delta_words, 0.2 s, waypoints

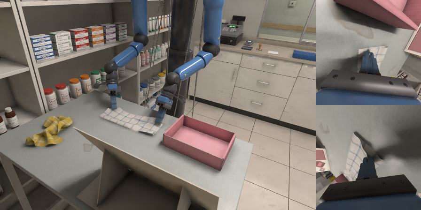R -220 592 987, 14 82 -56, -20 58 79, 2. L 31 591 866, -28 82 -50, -41 -57 -71, 2. Base. Camera 1439, 2 50 87, 100 -4 0

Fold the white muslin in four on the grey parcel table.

R left 1 up 1 near 1 open 16 L right 0 open 16 B500500500
